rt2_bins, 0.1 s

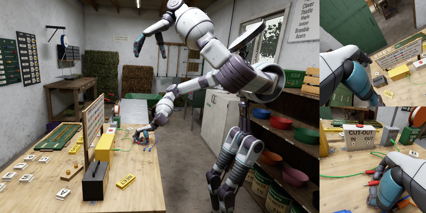R 706 -152 0, 27 27 -92, 70 -72 0, 11, tips 24 36 133, 26 80 135, 9 54 93. L 697 138 655, 0 0 -100, -100 0 0, 119, tips 21 14 152, 30 -130 154, 6 -130 154. Base. Camera 867 1074 643, -23 -94 -26, -97 23 6

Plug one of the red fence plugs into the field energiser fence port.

0 128 128 128 128 128 128 232 128 128 128 128 128 128 128 128 128 128 128 128 128 128 128 0 128 128 128 128 128 128 128 128 128 128 128 128
